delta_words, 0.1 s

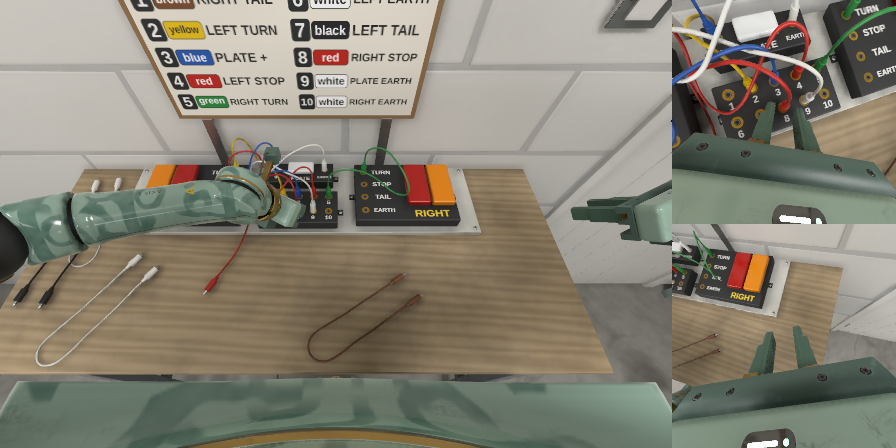R 404 394 280, -25 79 56, 91 -1 41, 26. L -93 538 384, 27 83 49, 87 1 -50, 26. Base. Head 0 57. Camera 605, 0 84 54, 100 0 0

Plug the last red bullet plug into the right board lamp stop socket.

R right 0 L left 10 up 31 near 15 tipnear 2 tipleft 1 B500500500
